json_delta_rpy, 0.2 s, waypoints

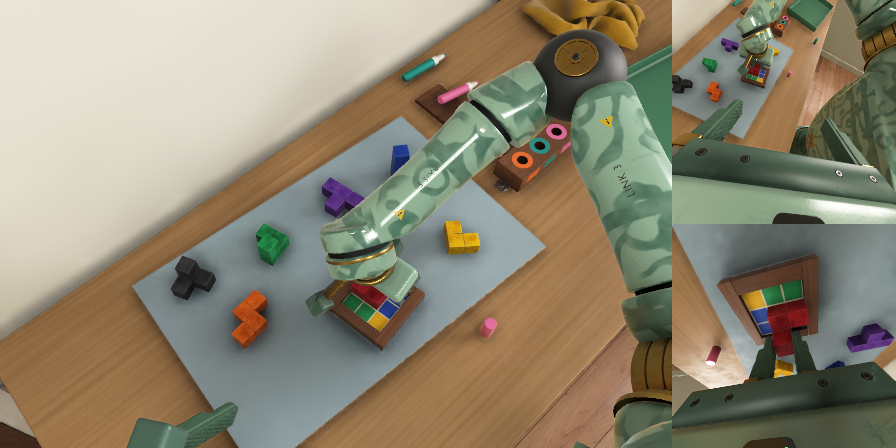R 426 -292 69, -3 -33 -94, 100 -10 0, 23. L 357 20 347, -12 -73 -67, -99 7 11, 110. Base. Camera 266 57 848, 30 -42 -86, -83 -55 -2

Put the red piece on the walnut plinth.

{"right": {"position": {"x": 0.0, "y": -0.1, "z": -0.2}, "grip": 0.20}, "left": {"position": {"x": 0.1, "y": -0.1, "z": -0.1}}, "base": {"forward": -0.1, "left": 0.0, "turn_left": 0.0}}
